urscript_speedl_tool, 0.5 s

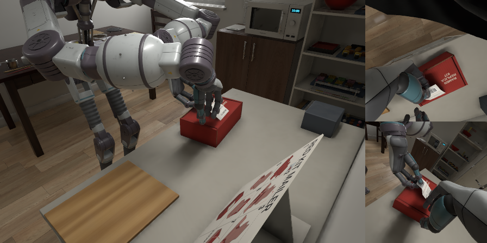R 68 434 703, -2 100 -2, 53 3 85, 29, tips 21 33 153, 30 82 154, 6 83 154. L 60 437 833, 80 33 -50, 31 -94 -12, 0, tips 21 -51 153, 30 -67 155, 6 -68 154. Base. Camera 565, -1 54 84, 100 2 0

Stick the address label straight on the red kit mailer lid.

speedl(in_tool([0.000, 0.158, 0.015, -0.05, 0.00, 0.00]), a=5) # right
rq_move(193) # right
set_thumb([0.000, 0.000, 0.000]) # right
set_index([0.000, 0.000, 0.000]) # right
set_middle([0.000, 0.000, 0.000]) # right
speedl(in_tool([0.000, -0.013, 0.006, 0.14, 0.01, 0.01]), a=5) # left
rq_move(255) # left
set_thumb([0.000, 0.000, 0.000]) # left
set_index([0.001, 0.001, 0.001]) # left
set_middle([-0.001, 0.002, 0.001]) # left
set_base([0.000, 0.000, 0.000])
